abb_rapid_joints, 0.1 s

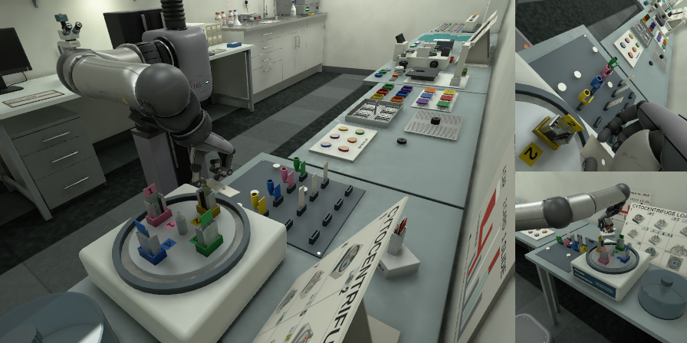R joints 109 62 70 61 -54 -89 -87, 508 -365 190, 0 -18 -98, 9 98 -18, 13, tips 14 19 91, 15 52 92, 5 37 54, -9 35 49. Torso joints 723. Base. Camera 853 -673 489, -52 67 -52, 81 59 -5
MoveAbsJ [108.9,61.5,69.7,61.5,-54.0,-89.0,-86.8], vmax, fine, tool0;
g_MoveTo 12.8;
Set_thumb [14.1,19.1,91.2];
Set_index [14.8,52.2,91.8];
Set_middle [5.4,36.9,54.4];
Set_ring [-8.5,34.8,48.7];
Set_torso [722.6];
Set_base [0.0,0.0,0.0];

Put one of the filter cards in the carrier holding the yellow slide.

MoveAbsJ [112.0,56.5,68.5,62.0,-62.4,-97.1,-92.1], vmax, fine, tool0;
g_MoveTo 0.0;
Set_thumb [13.8,21.4,89.2];
Set_index [15.3,46.7,89.4];
Set_middle [5.4,36.9,54.3];
Set_ring [-8.5,34.8,48.6];
